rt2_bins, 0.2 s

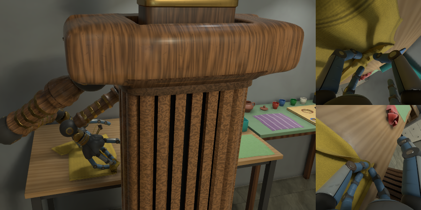R 441 133 44, 0 -70 -71, -100 1 0, 5, tips 0 -13 179, 116 0 177, 0 12 178, -38 0 178. L 684 192 45, 13 -69 -71, 97 24 -6, 45, tips 0 32 179, 39 0 178, 0 -32 179, -116 0 177. Base. Camera -889 321 872, 89 -28 -37, -29 -96 3

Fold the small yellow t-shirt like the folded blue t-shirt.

0 128 128 128 128 128 128 224 128 124 128 128 128 128 128 128 128 128 128 128 128 128 128 128 128 128 196 128 128 128 128 128 128 128 128 128 128 128 128 128 128 128
